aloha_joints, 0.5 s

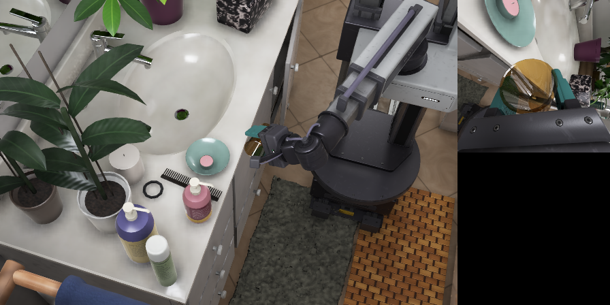R joints 18 54 54 -59 -91 11, 479 -306 76, -29 -81 -51, -34 -41 85, 53. Torso joints 479. Base. Camera 1242 -103 1257, -51 -19 -84, -31 95 -2
[0.316, 0.054, 0.054, -1.035, -1.596, 0.194, 0.57, 0.479, 0.000, 0.000, 0.000]

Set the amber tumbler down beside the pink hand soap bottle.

[0.250, 0.063, 0.063, -0.998, -1.474, 0.549, 0.51, 0.479, 0.000, 0.000, 0.000]
